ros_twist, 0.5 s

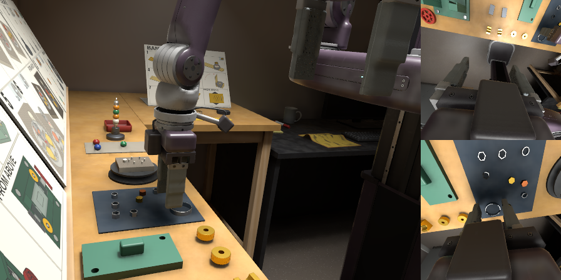R 440 -45 42, 0 -1 -100, 1 -100 1, 48. L 357 210 287, 0 0 -100, 0 -100 0, 94. Base. Camera 600 475 304, -39 -88 -28, -92 37 10

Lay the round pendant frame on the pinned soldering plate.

right_twist: {linear: {x: -0.028, y: -0.003, z: 0.016}, angular: {x: 0.01, y: -0.01, z: -0.52}}
right_gripper: {position: 0.048}
left_twist: {linear: {x: 0.000, y: 0.000, z: 0.000}, angular: {x: 0.00, y: 0.00, z: 0.00}}
left_gripper: {position: 0.094}
cmd_vel: {linear: {x: 0.000, y: 0.000}, angular: {z: 0.000}}
